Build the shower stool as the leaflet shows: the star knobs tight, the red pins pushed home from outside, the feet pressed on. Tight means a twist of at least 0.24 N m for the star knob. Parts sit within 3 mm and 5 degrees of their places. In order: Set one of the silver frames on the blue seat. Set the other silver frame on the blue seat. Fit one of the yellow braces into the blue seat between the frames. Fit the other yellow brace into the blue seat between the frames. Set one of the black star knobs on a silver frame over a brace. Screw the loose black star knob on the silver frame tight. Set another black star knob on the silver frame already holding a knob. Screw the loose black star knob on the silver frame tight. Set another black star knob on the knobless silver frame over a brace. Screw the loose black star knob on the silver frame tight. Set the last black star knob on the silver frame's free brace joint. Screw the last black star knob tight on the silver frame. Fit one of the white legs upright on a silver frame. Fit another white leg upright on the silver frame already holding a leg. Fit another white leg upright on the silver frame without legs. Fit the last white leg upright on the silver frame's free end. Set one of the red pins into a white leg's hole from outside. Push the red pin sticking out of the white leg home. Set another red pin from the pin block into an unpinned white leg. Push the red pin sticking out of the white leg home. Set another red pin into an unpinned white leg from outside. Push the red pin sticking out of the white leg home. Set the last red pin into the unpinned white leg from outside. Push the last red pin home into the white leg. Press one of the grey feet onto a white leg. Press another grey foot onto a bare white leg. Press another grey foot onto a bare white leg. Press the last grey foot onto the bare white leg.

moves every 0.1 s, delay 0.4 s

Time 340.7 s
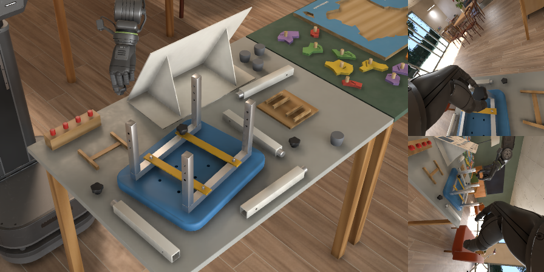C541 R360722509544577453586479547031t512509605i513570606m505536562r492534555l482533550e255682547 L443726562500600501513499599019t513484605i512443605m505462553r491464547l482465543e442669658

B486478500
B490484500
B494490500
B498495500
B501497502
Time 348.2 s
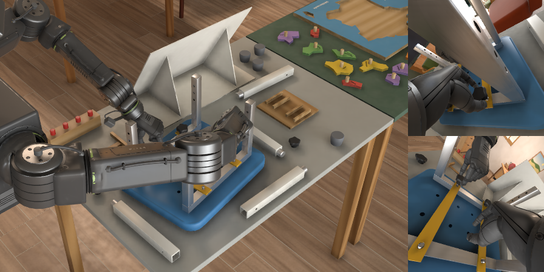C541 R504773547500600501439500579010t512523604i513555605m505536562r492534556l482533551e498698466 L466774554499600500403499523019t513484605i512443605m505462553r491464547l482465543e386690587

hold
hold
hold
hold
R499498499
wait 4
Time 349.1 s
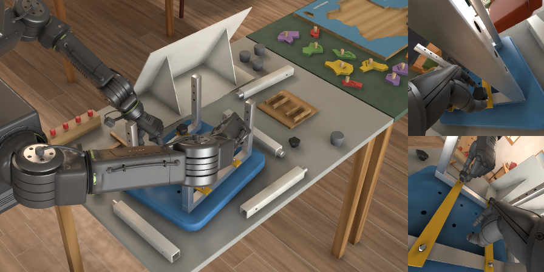C541 R503777547500600500439500579010t512523604i513555605m505536562r492534556l482533551e497701467 L465774554499600500403499523019t513484605i512443605m505462553r491464547l482465543e386690587

L499502499
L499504500
L499505500
L499504500
L499504499
L499503499
L499503499
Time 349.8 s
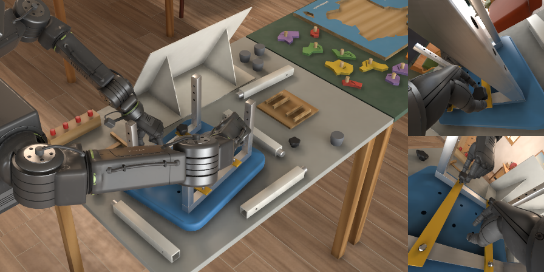C541 R503777547500600500439500579010t512523604i513555605m505536562r492534556l482533551e497701467 L465775554499600500403499523019t513484605i512443605m505462553r491464547l482465543e386690587

hold
L500498499
hold
hold
hold
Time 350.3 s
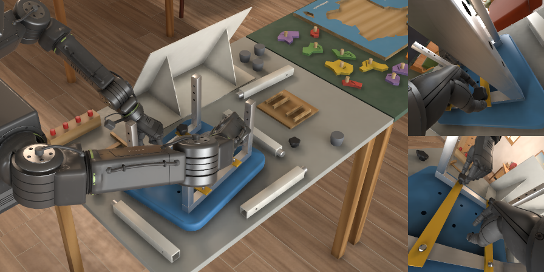C541 R503777547500600500439500579010t512523604i513555605m505536562r492534556l482533551e497701467 L465776555499600500403499523019t512484605i512443605m505462553r491464547l482465543e386692587

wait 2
L499499499500502500500
L499500498500507500500
L499501498500513500500
L499501498500518500500
L499502499500521500500
L499501499500522500500
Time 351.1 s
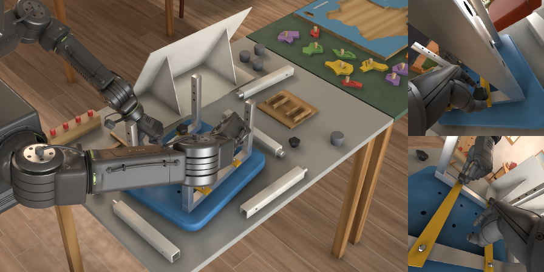C541 R503777547500600500439500579010t512523604i513555605m505536562r492534556l482533551e497701467 L465776555499600500403499524019t513485605i512443605m505462553r491464547l482465543e386691587

L499501498500523500500
L498500498499524500500
L498501498499524500500t499483496i502514496
L498501498500524500500
L498501498500521500500
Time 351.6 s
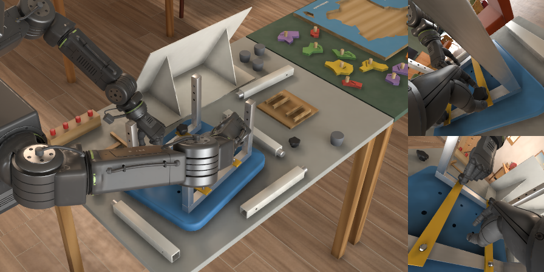C541 R503777547500600500439500579010t512523604i513555605m505536562r492534556l482533551e497701467 L465776554499600500413499549019t513485605i512444605m505462553r491464547l482465543e390687585

L499501498500518500500
L499501499500512500500
L499501499500507500500
hold
hold
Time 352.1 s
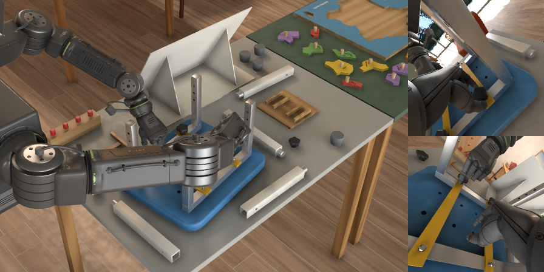C541 R503777547500600500439500579010t512523604i513555605m505536562r492534556l482533551e497701467 L465776554499600500434499575019t512485605i512444605m505462553r491464547l482465543e386699585

hold
L499499499
hold
hold
hold
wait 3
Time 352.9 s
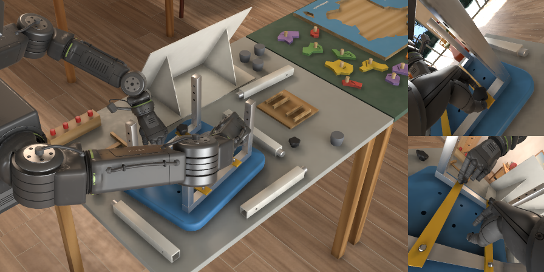C541 R503777547500600500439500579010t512523604i513555605m505536562r492534556l482533551e497701467 L465776554499600500440499580019t513485605i512444605m505462553r491464547l482465543e387702585

hold
R499500499 Lt500484496i502513496
R499507499 L499500499t500492499i501506499
R499515499 Lt500501500i500499500
R499522499
R499523500 L499500499500499500500t500501500i500498500
R498520500 L499500499500495500500t500502500i500498500
R498515500 L499500500500490499500t500503500i500497500
R499511499 L499500500500484499500t500508500i500489500m500501504r500502502l500500501
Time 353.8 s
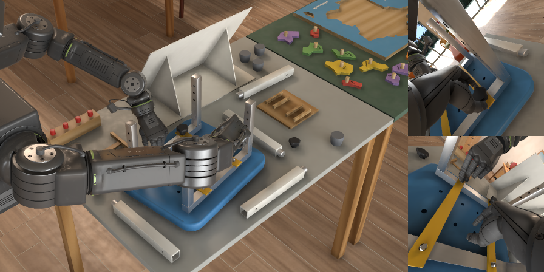C541 R503780547500600500439500579010t512523604i513555605m505536562r492534556l482533551e497703467 L465776554499600500440499580022t512486605i512442606m505462553r491464547l482465543e387702585

R499508499 L499500500500480499500t500512500i500485500m500500505r500502505l501502505
L500500500500477500500t500515500i500482500m500500506r500501504l500501503e500482503
R499508499 L500500500500477500500t500509500m500500505r500500503l501502503
L498500502500481500500t500502500m500501504r500500502l500501503
L494499503499485499500m500500503l501501503
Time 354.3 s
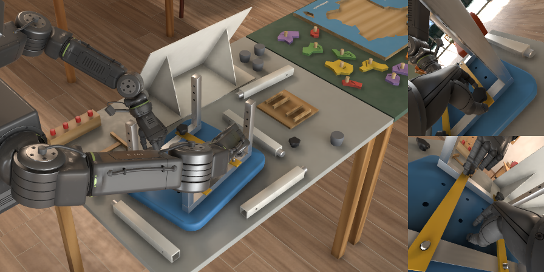C541 R503786547500600500439500579010t512523604i513555605m505536562r492534556l482533551e494708470 L465776554499600500431499572031t512492605i512435606m505463555r491465548l481465543e386700585

L491499505r500500502l500500502
L489499506e489497505
Ri499502501 L491500505r500500502l500500501e491503504
Le495504502
hold
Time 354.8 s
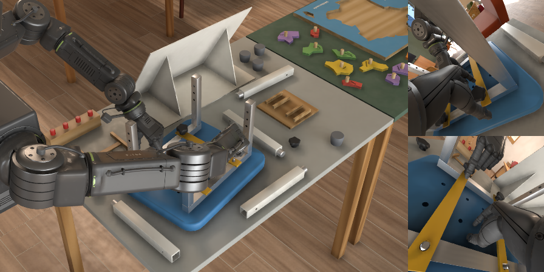C541 R503787547500600500439500579011t512523604i513555605m505536562r492534556l482533551e493709470 L464776555500600500413500549048t512502605i512420606m505463562r491466553l482468549e386692586

Ri499503501
Rt501502500
Ri499504500
hold
Ri499504501
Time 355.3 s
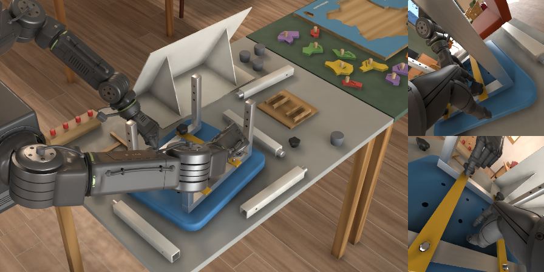C541 R503786547500600500439500579011t512522604i513554605m505536562r492534556l482533551e493709470 L461776556500600500412501548048t512502605i512420606m505463562r491466555l482468550e383691588

Rt501502500i499504501 L501500501
Rt501507499i501496499r500500499l500500499
Rt502515496i502488496m500500498r500500497l500500498
Rt502518495i503485495m500500497l501500498
Rl501500498
Rt499497501i498511503m500500502r500500502l500500501 L500500500
Ri497514505r500500502
Rt499495502 L498500502500499500500
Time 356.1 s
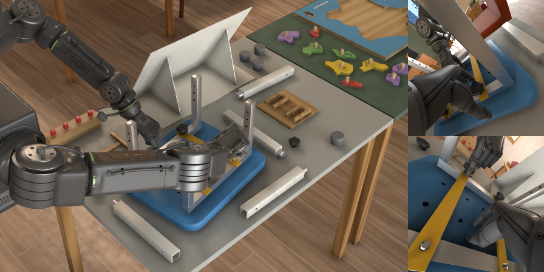C541 R503787547500600500439500579008t513524604i513551604m505536562r492534555l482533550e493709470 L461776556500600500412500548048t512502605i512420606m505463562r491466555l482468550e383692588

Rt499496501i499505501 L494500504
Ri499506501 L489499501e490499504
Ri499506501 L482500494e487500505
Rt499498501i499506501 L477500493i501502500e480501507
Ri499507501 L473500500i501505501
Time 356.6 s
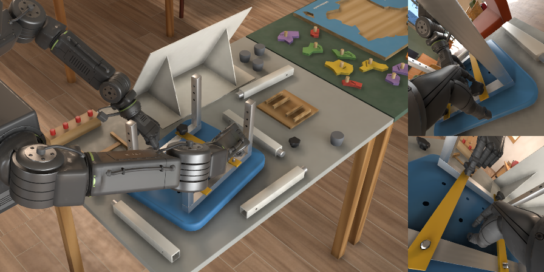C541 R503787547501600500439501579008t513523604i513551604m505536562r492534555l482533550e493709471 L461776556500600500412500548048t512502605i512420606m505463562r491466555l482468550e383691588

Ri499507502 L477500511i501508502
Ri499507502 L486500522i499510502
L499501527i498510502
Ri499508501 L512501527i496508501
L522501517i496502499
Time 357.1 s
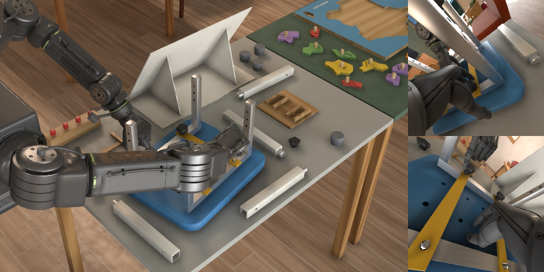C541 R503787547500600500439500579009t513524604i513553604m505536562r492534555l482533550e494709470 L454776555500600500412501547051t512502605i514413604m505463562r491466555l482468550e377691590

Ri499509501 L526500503i498498499
R499508498t499498501 L522500489i499495499e524498493
L514500478i500492499
Ri498508502 L501500473i501490499
L488500471i503491499e501494500
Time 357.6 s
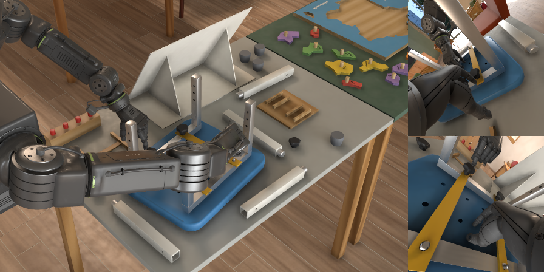C541 R503787547500600500439500579010t513523604i513554605m505536562r492534555l482533550e494709470 L454776564500600499412500547045t512502605i513426606m505463562r491466555l482468550e373694591

L477499480e488499504
L473500495i504504502
L477501510i503507503
L485501521i501509503
Ri500505500 L498501526i499512503
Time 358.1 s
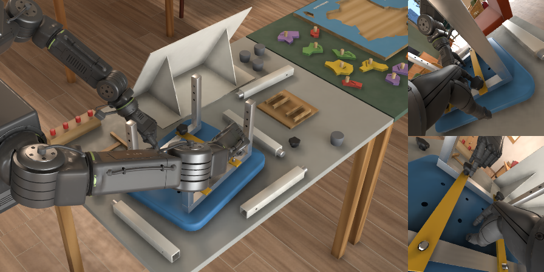C541 R503786547500600500439500579012t513522605i513556605m505536562r492534555l482533550e494708470 L459777559500600500411500546050t512502605i509415604m505463562r491466555l482468550e380691589

L511501527i496512502
Rt499497500 L522501519i492508500
Ri499503500 L527501505
L523500490i497497499
L514500478i498493499e522492494
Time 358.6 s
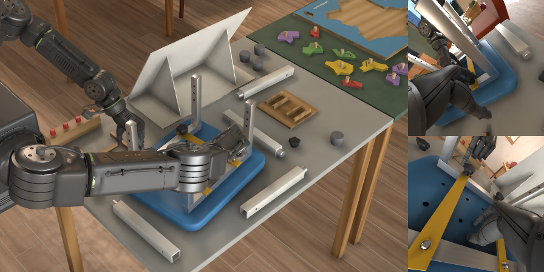C541 R503786547500600501439499579011t513524605i512557606m505536562r492534555l482533550e493709470 L451776559500600499412501548049t512502605i521417606m505463562r491466555l482468550e372692591

L501500472i499490499e516489496
Ri499504501 L488500471i501490499e503492500
Ri499503501 L477499479i503498500e489497504
Rt498500500 L472499494i504504502e478500507
Ri500501501 L476500510i503507502
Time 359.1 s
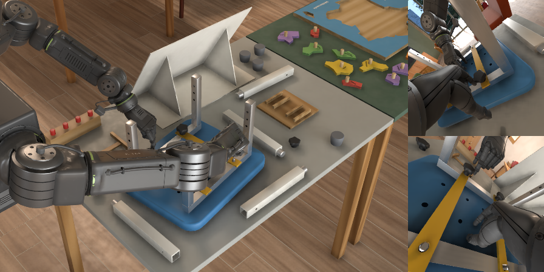C541 R503786547500600500439500579013t512521605i513557605m505536562r492534555l482533550e493709471 L459777563500600499412500547043t512502605i511429606m505463562r491466555l482468550e378694589

Ri500500501 L485501521i501510503
Ri500500501 L498501526i499512503
Rt499499501i500500501 L511501527i496513503
Ri500499500 L521501520i491513502
L527502508i491503499
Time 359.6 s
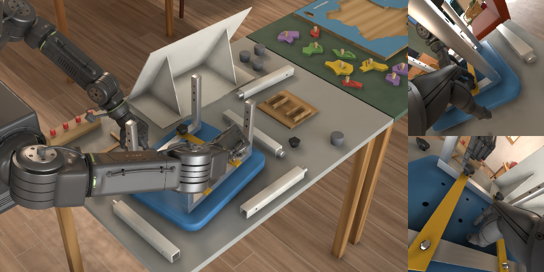C541 R503786547500600501439499579012t513523604i512558606m505536562r492534555l482533550e494709470 L453776556500600500412500547053t512502605i515410603m505463562r491466555l482468550e375692590

Rt499501500 L524501491i495498499
L515500478i496493499e523490494
Ri501500500 L502500471i497489499e517487496
Rt499503500 L488500470i499487498e503492500
L476500476i501495499e488499504
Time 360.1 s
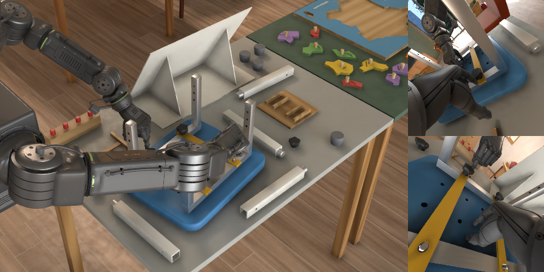C541 R503786548500600501439499579013t512521605i512556606m505536562r492534555l482533550e493709470 L456777564500600499412501548043t512502605i514430607m505463562r491466555l482468550e374695590

Rt498503499 L470499493i502503501
Ri500497499 L474500510i503507502
L484500523i502510502
Ri500496500 L498501529i499511502
Ri501495500 L512501529i497511502
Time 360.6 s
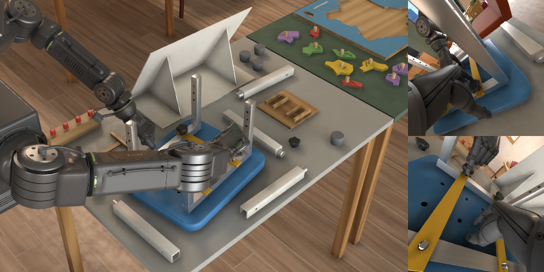C541 R503786547500600500439500579012t513523605i513558606m505536562r492534555l482533550e494709470 L457777556500600500411500547052t512502605i509412603m506463562r491466555l482468550e379692589

L523501520i495505501
L528501504i496500500
Ri501496499 L523500488i498497500e525498493
Rt499504499 L514500476i499495499e525491493
Rt499505499 L507499474i501493499e518489495
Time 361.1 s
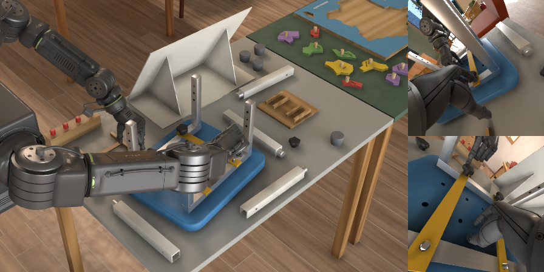C541 R503786547500600501439499579013t512522604i512557606m505536562r492534555l482533550e494709470 L452777563500600500412501548046t512502605i515424606m506463562r491466555l482468550e371694591

L505500478i503494499e516493495
Rt499506500 L504499487i504499500e509497497
Le506499498
Ri501494500 Li500501501
hold
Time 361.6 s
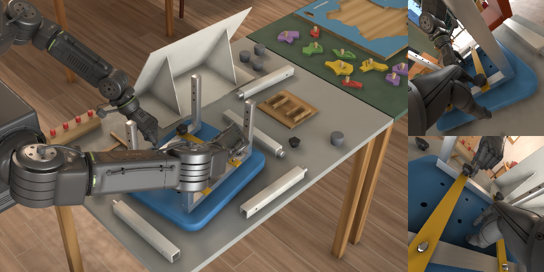C541 R503787548500600500439499579013t513521604i513556605m505536562r492534555l482533550e494709470 L460777560500600499412500547048t512502605i510419605m506463562r491466555l482468550e380693589

Ri501494499
Rt500505499 Li500501500
hold
Rt500506499 L497501500
L493502500501500501500
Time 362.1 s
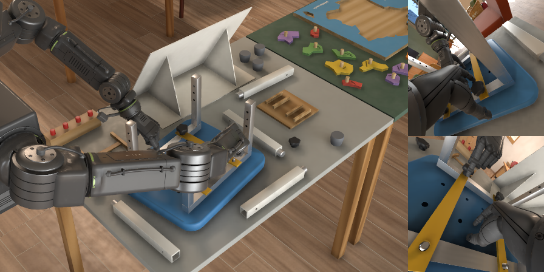C541 R503786547500600500439500579012t512522605i513556606m505536562r492534555l482533550e494709470 L461777557500600500412500547049t512502605i513418606m506463562r491466555l482468550e383692588

L486502496
L480501491e486500505
Rt500506498 L475501495e478506507
L474501504i501506501
Ri501493498 L481501517i500507501
Rt500502500 L492501525i499509501
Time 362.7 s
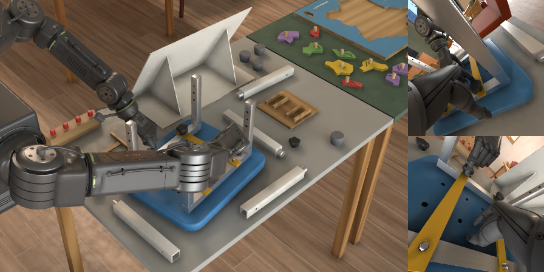C541 R503786547500600500439500579012t513522605i513556606m505536562r492534555l482533550e494709470 L459777556500600500412500547050t512502605i512416605m506463562r491466555l482468550e382691588

Rt500497501 L506500527i498508501
Rt500496501 L518500523
Rt500495501i501496500 L525500509i497499500
Rt500494501 L526499497i496496500
L520494493i497493499
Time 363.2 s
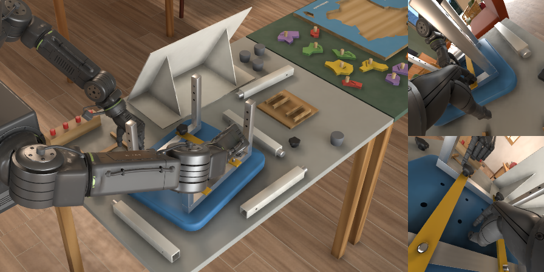C541 R503787548500600501439499579005t513528603i513554605m505536562r492534555l482533550e493709470 L451777560500600500412499548046t512502605i517423606m506463562r491466555l482468550e373693591

Rt500494502i500498501 L514488492i498490499e512493497
Rt499493502i500499501 L508488484i500491499e513488497
L506494476i501496499e514489496
Ri501500500 L504504478i502500500e515495495
Rt500493501i501500499 L503511486i502501500
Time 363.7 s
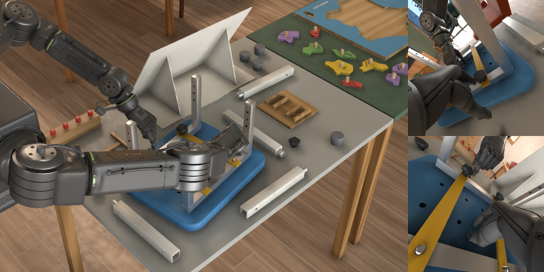C541 R503787548500600501439499579006t513526603i513553605m505536562r492534555l482533550e494709470 L459777564499600500412499547045t512502605i510426606m506463562r491466555l482468550e377695589

L501511495
L501507498
Rt499491502i500499500
hold
L500500499
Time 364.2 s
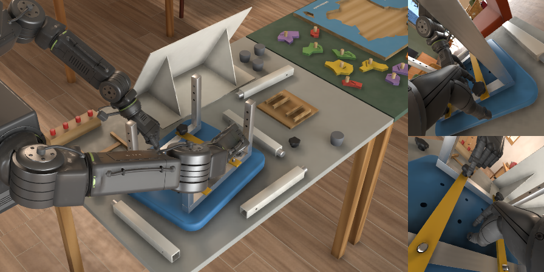C541 R503787548500600501439499579008t513525604i513555605m505536562r492534555l482533550e494709470 L461776556499600500412499547048t512502605i512419605m506463562r491466555l482468550e383692588

Rt499490501
Ri500500501
Rt499489502 Lt500499500i500503500
L502500498500496500500t500493500i500509500
L504500496500491500500t500490500i500511500e502500499
Ri500502500 L507500495500486500500t500491500i500505500e501505499
Rt500489501 L508499495500483499500t500502500
Ri500502500 L508499496500484499500t501495500i501508500m500500499r500500499l501499499
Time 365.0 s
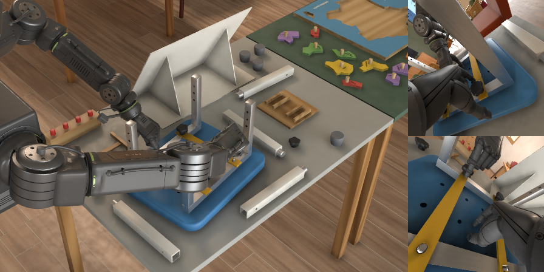C541 R503787548500600501439499579009t513524604i513554605m505536562r492534555l482533550e494709470 L461778556499600500412499547048t512502605i512420605m506463562r491466555l482468550e383693588

L506499496499487499500t501489499i501514499m500500497r500500497l501500498
Rt499488501 L504500498499491500500t500502499i500501500m500500501r500500501l500500501
Ri499503500 L502500498500496500500t500501499l500500501
L501500499t499502500i499495500r500500502
Lt500499500i500498500
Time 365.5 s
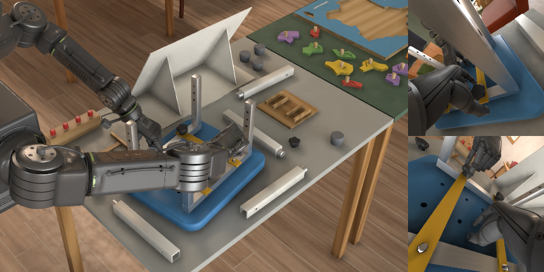C541 R503786548500600500439500579009t513524604i513555605m505536562r492534555l482533550e494709470 L464777555500600500405500530035t512494605i513430605m506463562r491466555l482467550e383695587

Ri500503501
hold
Rt500487502
hold
L501500498
